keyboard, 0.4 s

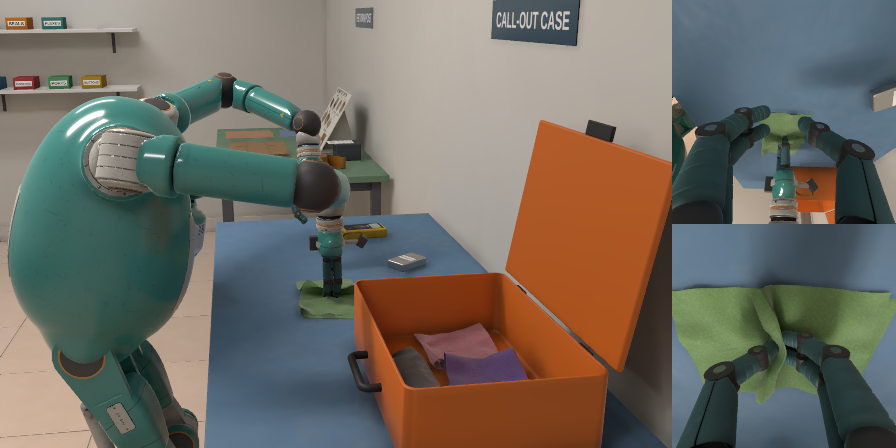R -16 600 1571, 0 100 0, 13 0 -99, 0, tips 0 -14 144, 12 3 146, -12 2 145. L -61 484 1792, 6 94 -33, 99 -1 15, 30, tips 0 24 145, 12 -23 147, -12 -23 146. Base. Camera 1419, 0 27 96, 100 1 0

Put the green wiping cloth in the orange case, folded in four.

R> a1 r22
